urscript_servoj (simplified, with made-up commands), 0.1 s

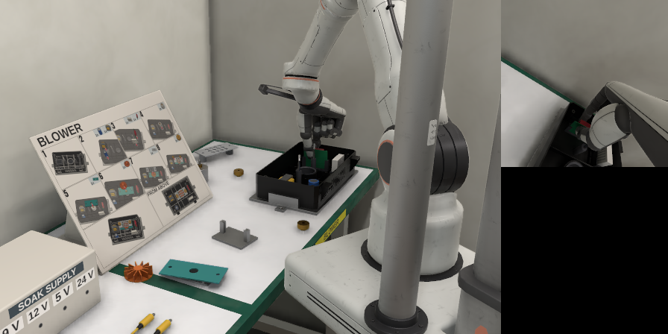R joints 15 32 104 -79 36 97, 677 -265 65, 7 -7 -99, 46 -88 10, 0, tips 22 51 176, 23 80 178, 9 64 89, -15 61 80, -31 59 72. Torso joints 505. Camera -547 705 632, 79 -49 -37, -53 -85 0
servoj([0.2626, 0.5506, 1.8129, -1.3772, 0.6218, 1.6956])
rq_move(255)
set_thumb([0.022, 0.051, 0.176])
set_index([0.023, 0.080, 0.178])
set_middle([0.009, 0.064, 0.089])
set_ring([-0.015, 0.061, 0.080])
set_little([-0.031, 0.059, 0.072])
set_torso([0.505])

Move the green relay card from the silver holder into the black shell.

servoj([0.2620, 0.5592, 1.8112, -1.3862, 0.6206, 1.7070])
set_thumb([0.023, 0.065, 0.171])
set_index([0.025, 0.065, 0.173])
set_little([-0.030, 0.059, 0.073])
